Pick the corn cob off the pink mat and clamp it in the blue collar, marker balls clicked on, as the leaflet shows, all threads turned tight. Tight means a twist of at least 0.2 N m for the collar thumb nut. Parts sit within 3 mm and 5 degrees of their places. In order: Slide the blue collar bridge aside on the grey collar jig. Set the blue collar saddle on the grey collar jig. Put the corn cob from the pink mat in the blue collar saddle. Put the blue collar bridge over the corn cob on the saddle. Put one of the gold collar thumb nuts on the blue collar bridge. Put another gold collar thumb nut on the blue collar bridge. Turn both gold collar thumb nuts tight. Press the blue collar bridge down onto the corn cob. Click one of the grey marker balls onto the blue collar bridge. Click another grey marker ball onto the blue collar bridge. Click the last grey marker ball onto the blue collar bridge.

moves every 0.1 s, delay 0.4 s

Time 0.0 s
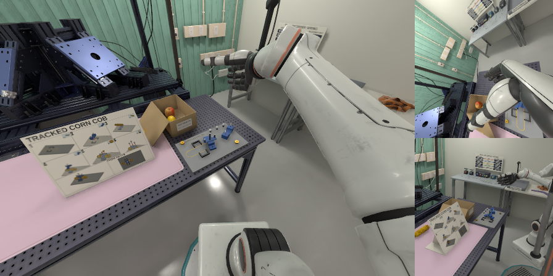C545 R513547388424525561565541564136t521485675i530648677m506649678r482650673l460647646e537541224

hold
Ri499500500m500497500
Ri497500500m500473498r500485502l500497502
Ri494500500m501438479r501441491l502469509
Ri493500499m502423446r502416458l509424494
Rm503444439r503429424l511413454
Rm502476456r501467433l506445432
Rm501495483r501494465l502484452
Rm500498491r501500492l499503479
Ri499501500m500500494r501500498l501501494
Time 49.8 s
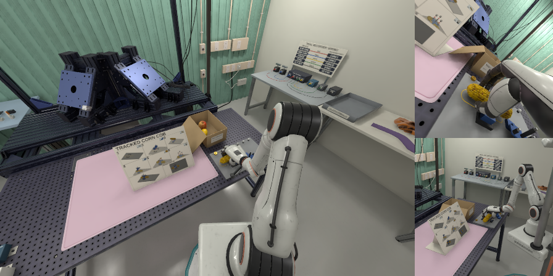C545 R535701397487592538458460582041t521533676i533596678m509597677r486561579l469559572e553557317

hold
hold
hold
R500499500500499501500
R500500500
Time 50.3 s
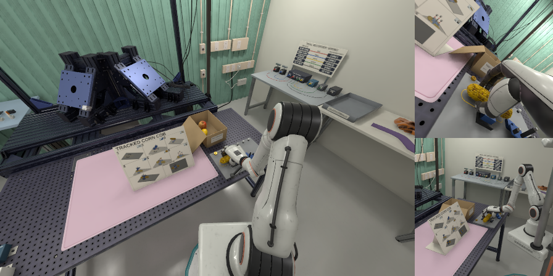C545 R535701397487592538458460582041t521533676i533596678m509597677r486561579l469559572e553557317

R500501500
R499502500t502533490m499483493
hold
hold
R500499499
hold
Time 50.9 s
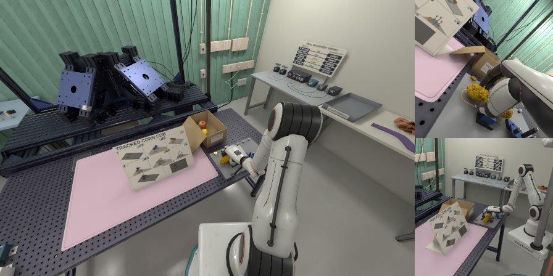C545 R535701397486592538458460582041t521533676i533596678m509597677r486561579l469559572e554557318

hold
hold
R500498499
hold
R500499499
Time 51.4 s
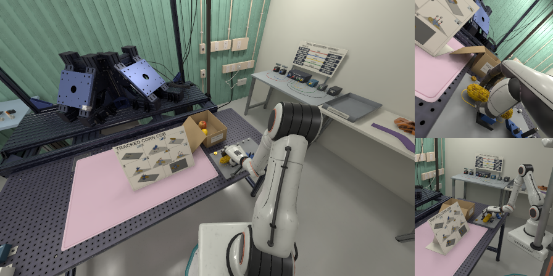C545 R535701397486592538458460582041t521533676i533596678m509597677r486561579l469559572e554557317

hold
hold
hold
hold
hold
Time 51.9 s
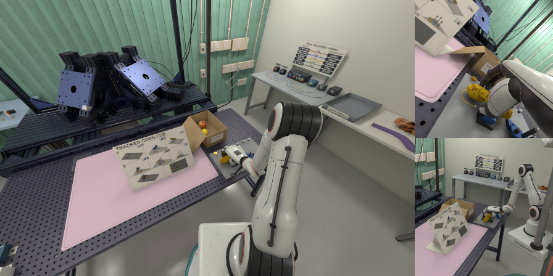C545 R535701397486592538458460582041t521533676i533596678m509597677r486561579l469559572e554557317

Rr500500499
Rt501519496i499493498m500490497r501500500l499500500
Rt500502500i500499500m500499500
Rt500499500i500501500m500501500
Rt500499500i500502500m500502500
Rt500499500i500502500m500502500r499500500l501500500
Rt500498500i500503500m500502500
Rt500493500i500508500m500507500r499498503l502498503
Rt500494500m500507500r500497509l501499505
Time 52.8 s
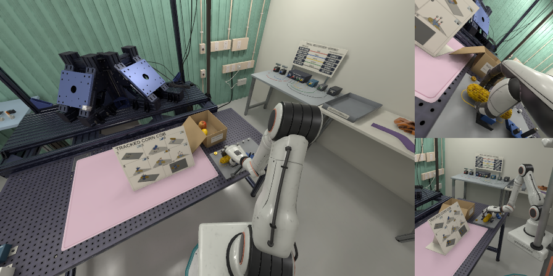C545 R535701397486592538458460582045t521531677i533597678m509598678r487561579l468559572e554557317

Rt500497500r500499507l501498508
Rr500499504l501498507
Rm500501500r500500503l500500504
R500499500i501501500l500500502
R500497501r500500503l500500503
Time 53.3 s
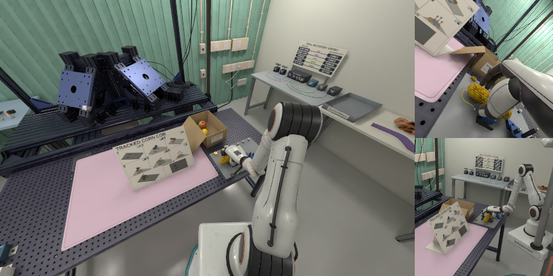C545 R535701397486592538458460581059t521525677i533606678m509606678r486558585l469558576e554557317

R500492500r500500503l501499503
R501487499500499500500t500495500i500505500m500505500r500500503
R503484499499497499500t500490500i500510500m500511500r500500503
R505482500499495498500t500485500i500515500m500515500
R506479501499492497500t500483500i500517500m500517500
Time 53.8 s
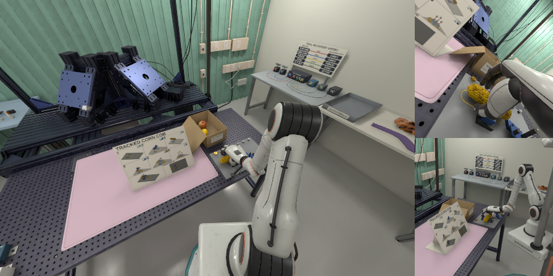C545 R535700397486592538458460582060t521525677i534607678m509607678r486558590l469556583e554557317

R508479501498490496500
R510480502498488494500
R512481502498486494500
R513481502497484494500
R514483502497484494500
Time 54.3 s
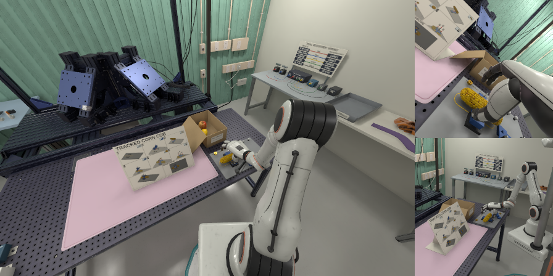C545 R537691397486593535449463578096t521508677i534625678m509625678r486558594l470556585e554551310

R515484503497484494500
R516487503497484494500
R517490502496484494500
R518492502496483494500
R520495503496483495500
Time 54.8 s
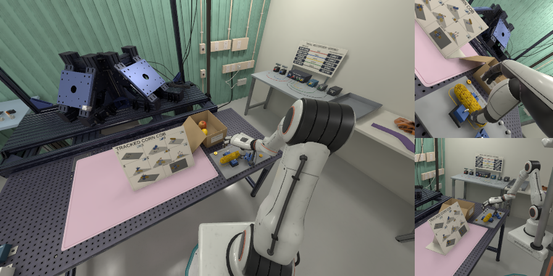C545 R544681399489595528425473561103t521504677i534629678m509629678r486558594l470556585e555548304

R522497504496483495500
R522499503496483495500
R521500503497483496500
R521500503496483496500
R521500503496483496500
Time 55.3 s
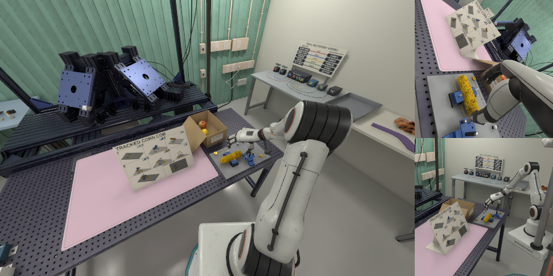C545 R554677400492598519407486535103t521504677i534629678m509629678r486558594l470556585e559551308

R521500504496483496500
R520501503496483496500
R517502503496484497500
R513505502496485497500
R510508501497487497500
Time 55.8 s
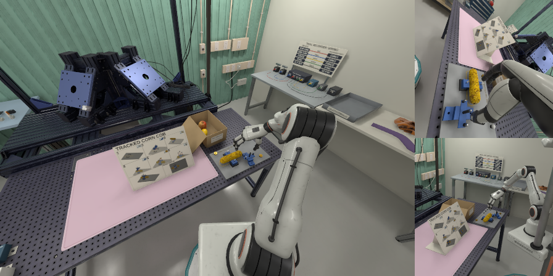C545 R567677401495599510400494504103t521504677i534629678m509629678r486558594l470556585e565561318

R506510501497489498500
R503511501498491499500
R500511500498493499500
R499509499499496499500
R499508499500498499500
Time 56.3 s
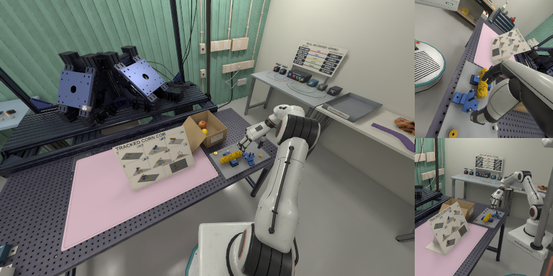C545 R575680402498600502403499476103t521504677i534629678m509629678r486558594l470556585e568574327

R500505499500499500500
R500502499
hold
R499500499
hold
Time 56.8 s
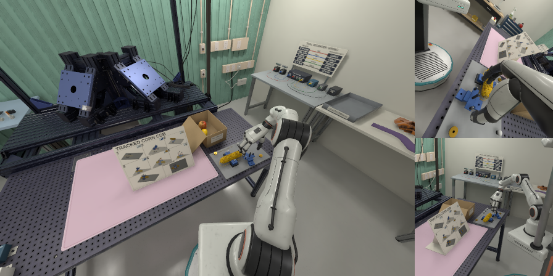C545 R576686403499600499406499467103t521504677i534629678m509629678r486558594l470556585e569581331

hold
R500499499
hold
Rt500498500i498503501m500494499
Rt501492500i495509501m498473489
Rt501486500i492515500m498443462
Rt500484499i491514498m500443441
Rt500488498i493509497m503465442
Rm502489466
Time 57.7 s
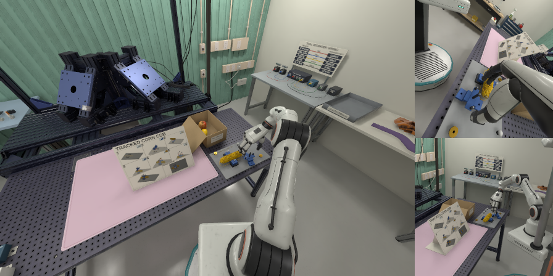C545 R576686403499600499406499467104t521503677i533631678m509625677r486558594l470556585e569582332

hold
Ri499506498m500500497
hold
Rm500500499
hold
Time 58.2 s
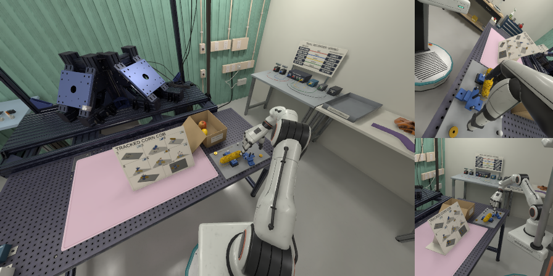C545 R576686403499600499406499467096t521484675i522642678m509562607r486558594l470556585e569582332

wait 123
R500501499t500507502i500498501
R500503499500500499500t500513501i500492501
R500507498t500516501i500488501
R499509498500501499500t500512500i500488500
R500511499t500511500i500489500
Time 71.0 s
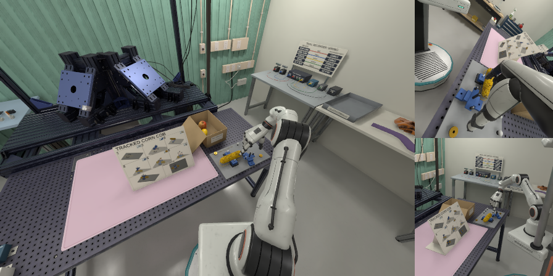C545 R576686403499600499406499467099t521484675i522646677m509562606r486558594l470556585e569582332

R500511499t500506500i500495500
R500512499t500506500i500495500
R499512499
R499512499t500510500i500490500m500500497r500500497l501500498
R500511500t500501500i500498500m500500499r500499500l501500500
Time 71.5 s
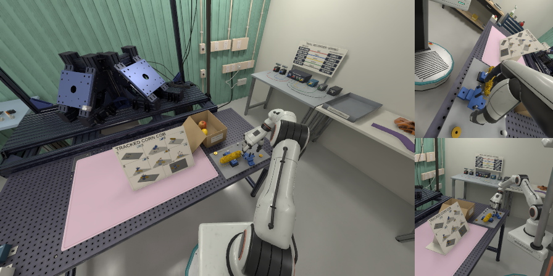C545 R576691402500600499405500467070t522505677i522629678m509562606r486558594l470556585e569584333

R500508499m500500501
R500506499m500500502r500500502l500500501
Rt500498500
hold
Rt500503500i500497500
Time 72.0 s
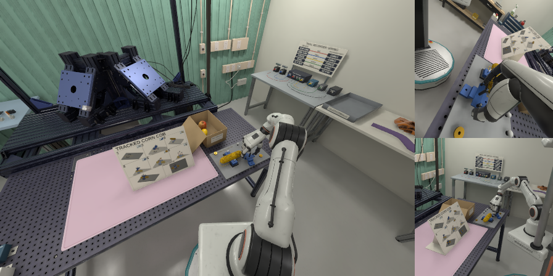C545 R576698403500600499405500467059t522512677i522622678m509562604r486557593l470556584e569587334

Rt500509500i500491500
Rt500510499i500493499
Rt500507500i500494500m500500499r500500499l500500499
Rt501514499i501486499m500500495r500500496l500500496
Rt501522498i502476498l501500496
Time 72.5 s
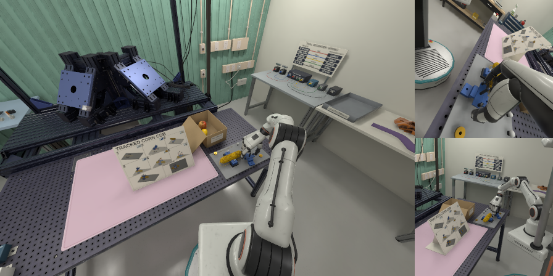C545 R576699403500600499405500467061t522510677i522623678m509562606r486557594l470556585e570588334

Rt501524498i502475498m500500495r500500496l501501496
Rt501527497i502473497m500500496r500500496l501501496
Rm500500496r500500496
Rm500500496r499501496l500501497
Rm500500496r499501496l500501497
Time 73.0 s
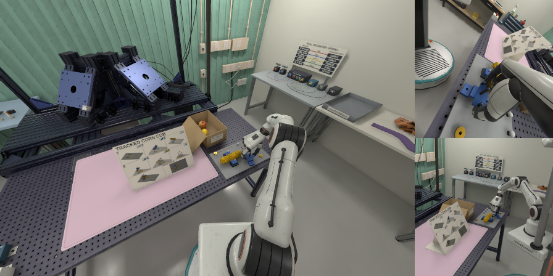C545 R576700403500600499405500467051t522517676i522616678m509562601r486557590l470556581e570588334

Ri502474497m500500496r500501496l500501497
R499498499i502475497m500500496r500501496l500501497
R499496499t502526497m501501496l500501497
R500492499r499502498l500501498
R500488499m500502498r499502498
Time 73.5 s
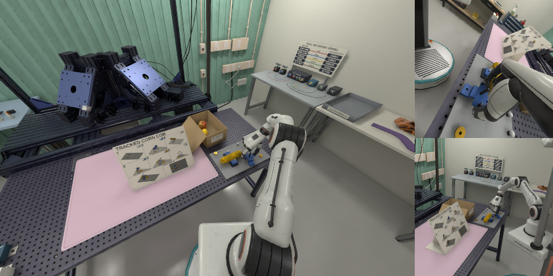C545 R576699403500600499405500467051t521517677i522616678m509562595r486558584l469558576e570588334

R500482499500499500500
R499478499
R495476499500498500500
R490477499500497500500
R484479500500497500500
